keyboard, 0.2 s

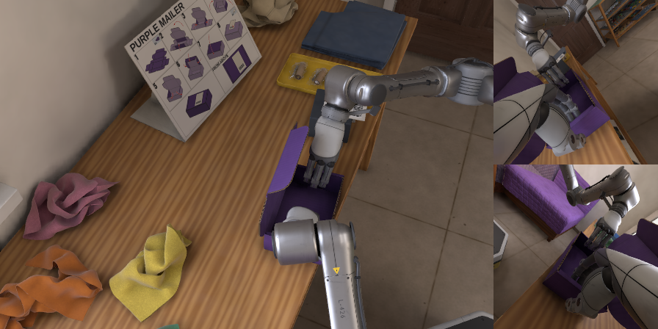R 177 1000 797, -12 99 1, -33 -3 -94, 34, tips 15 26 135, 25 75 135, 7 77 135, -11 75 131. L 109 996 596, -10 99 8, -32 5 -95, 32, tips 15 -27 133, 24 -76 135, 7 -75 135, -11 -75 131. Base. Camera 1832, -1 77 64, 100 1 0

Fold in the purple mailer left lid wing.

R> d11 r27 s6 k2 e2 j6 z3 thumb 0 -4 0 index 0 4 0 middle 0 3 0 ring 0 4 0 L> d10 r25 s7 i5 q3 j1 x3 thumb 0 -1 0 middle 0 2 1
